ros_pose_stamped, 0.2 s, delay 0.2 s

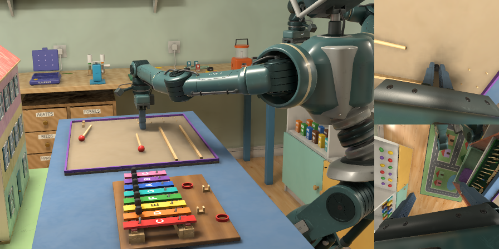R 340 -241 228, 0 0 -100, 0 100 0, 110. L 629 278 24, 1 0 -100, 86 -51 1, 13. Base. Camera -797 1328 505, 72 -64 -26, -67 -74 -2
right_pose: {position: {x: 0.3395, y: -0.2413, z: 0.2284}, orientation: {x: 0.000, y: -1.000, z: 0.000, w: 0.000}}
right_gripper: {position: 0.1100}
left_pose: {position: {x: 0.6288, y: 0.2779, z: 0.0242}, orientation: {x: 0.870, y: 0.493, z: 0.004, w: 0.002}}
left_gripper: {position: 0.0128}
base: {forward: 0.0000, left: 0.0000, turn_left: 0.000}

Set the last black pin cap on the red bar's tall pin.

left_pose: {position: {x: 0.6085, y: 0.2926, z: 0.0892}, orientation: {x: 0.870, y: 0.493, z: 0.004, w: 0.002}}
left_gripper: {position: 0.0000}
base: {forward: 0.0001, left: 0.0000, turn_left: 0.000}
